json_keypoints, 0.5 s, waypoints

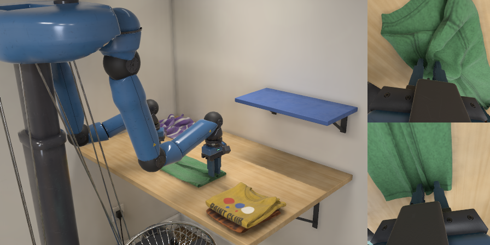R 488 -202 27, 1 0 -100, 100 0 1, 24. L 416 95 34, 4 -4 -100, 71 -70 6, 24. Base. Camera -615 -1298 815, 61 71 -34, 75 -66 -4
{"right": {"points": [486.2, -202.2, 147.3, 465.8, -201.9, 27.0, 509.8, -201.8, 27.6]}, "left": {"points": [411.3, 99.5, 153.8, 431.6, 79.0, 35.3, 400.3, 110.1, 32.8]}, "base": [0.0, 0.0, 0.000]}

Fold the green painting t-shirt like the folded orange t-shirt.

{"right": {"points": [468.5, -201.9, 146.7, 448.1, -201.4, 26.5, 491.6, -201.4, 27.0]}, "left": {"points": [397.6, 117.9, 152.8, 419.1, 96.6, 34.6, 387.9, 127.7, 31.6]}, "base": [0.0, 0.0, 0.001]}
